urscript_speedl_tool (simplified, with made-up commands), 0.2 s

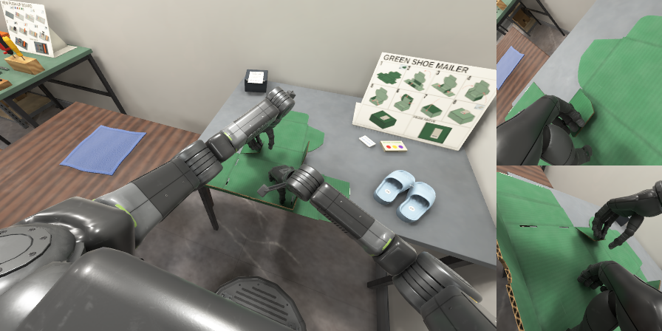R 96 608 369, 0 100 1, -25 -1 97, 80, tips 14 -3 124, 21 93 126, 4 93 125, -12 95 122, -27 92 108. L 61 565 542, 24 96 -17, 78 -29 -55, 30, tips 15 -24 124, 21 -70 126, 4 -69 125, -12 -70 122, -28 -72 109. Base. Head 20 51. Camera 624, -1 79 62, 100 1 0

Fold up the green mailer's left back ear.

right: speedl(in_tool([0.000, 0.000, 0.000, 0.00, 0.00, 0.00]), a=5)
right: rq_move(81)
right: set_thumb([0.000, -0.010, 0.000])
right: set_index([0.005, 0.005, -0.001])
right: set_middle([0.000, 0.000, 0.000])
right: set_ring([0.000, 0.000, 0.000])
right: set_little([0.000, 0.000, 0.000])
left: speedl(in_tool([-0.027, -0.058, -0.099, 0.19, -0.01, 0.00]), a=5)
left: rq_move(172)
left: set_thumb([0.000, 0.000, 0.000])
left: set_index([0.000, 0.000, 0.000])
left: set_middle([0.000, 0.000, 0.000])
left: set_ring([0.000, 0.000, 0.000])
left: set_little([0.000, 0.000, 0.000])
set_base([0.000, 0.000, 0.00])
set_head([0.00, 0.00])
